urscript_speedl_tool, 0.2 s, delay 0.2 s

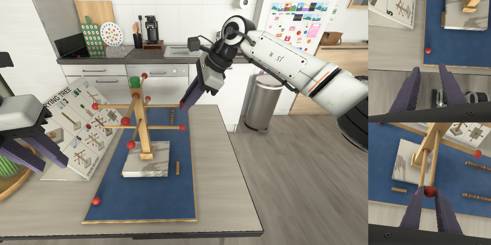R 1 275 479, -48 85 21, -4 -26 97, 22. L -289 280 236, 0 97 24, 98 -5 21, 36. Base. Head 0 36. Camera 553, 0 59 81, 100 0 0

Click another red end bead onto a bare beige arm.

speedl(in_tool([0.000, 0.000, 0.000, 0.00, 0.00, 0.00]), a=5) # right
rq_move(183) # right
speedl(in_tool([0.000, 0.000, 0.000, 0.00, 0.00, 0.00]), a=5) # left
rq_move(183) # left
set_base([0.000, 0.000, 0.00])
set_head([0.00, 0.00])
